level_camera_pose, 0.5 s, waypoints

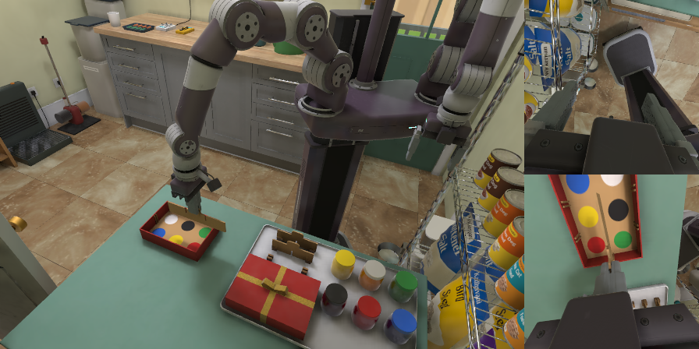R -162 599 570, 2 100 0, 41 -1 91, 2. L 474 461 642, 0 100 1, -92 0 39, 94. Base. Camera 738, 3 64 77, 100 -4 0
R460650392502600500541499591002 L618615411500600501408500539094 B500500500

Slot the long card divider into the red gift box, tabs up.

R445658397501600501541499591000
